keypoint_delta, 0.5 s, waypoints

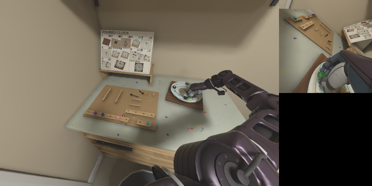R 339 445 433, -9 100 3, -93 -9 36, 10, tips 12 27 104, 19 49 105, 4 49 105, -8 36 47, -18 35 43. Base. Head -34 44. Camera 529, 0 69 72, 100 0 0

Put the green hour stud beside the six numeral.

R528512511496500504514502497t500516494i499492497m500490495r500500500l500499501 B500500500
